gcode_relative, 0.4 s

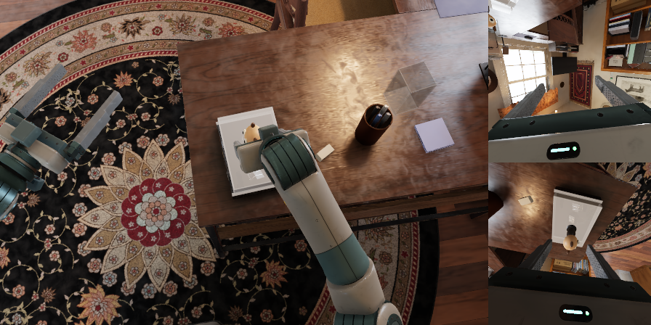R 662 228 180, 30 40 -87, -80 60 0, 88. L 511 525 329, 99 10 -7, -11 98 -13, 128. Camera 363 42 1069, 26 20 -95, 59 -81 -1

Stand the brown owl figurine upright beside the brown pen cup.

T1 G91 G1 X-0.8 Y0.5 Z0.1
